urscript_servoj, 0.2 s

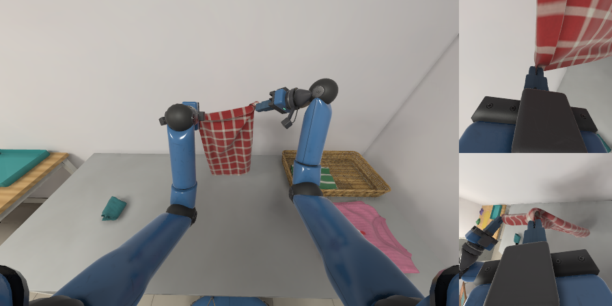R joints 6 56 100 48 -104 19, 688 -121 1326, 57 67 -48, 40 -73 -55, 2. L joints -11 45 116 -10 -98 -87, 691 133 1291, 90 -1 -44, -44 1 -90, 3. Torso joints 667. Base. Head 0 42. Camera 114 0 1600, 74 0 -67, 0 -100 0
servoj([0.1115, 0.9732, 1.7522, 0.8453, -1.8102, 0.3278]) # right
rq_move(250) # right
servoj([-0.1940, 0.7862, 2.0325, -0.1692, -1.7134, -1.5205]) # left
rq_move(248) # left
set_torso([0.667])
set_base([0.000, 0.000, 0.0000])
set_head([-0.0004, 0.7337])

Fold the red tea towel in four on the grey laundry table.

servoj([0.1165, 0.9673, 1.7665, 0.8623, -1.8171, 0.5031]) # right
rq_move(246) # right
servoj([-0.1944, 0.7829, 2.0512, -0.1699, -1.7331, -1.5232]) # left
rq_move(255) # left
set_base([0.000, 0.000, -0.0004])
set_head([-0.0004, 0.7358])
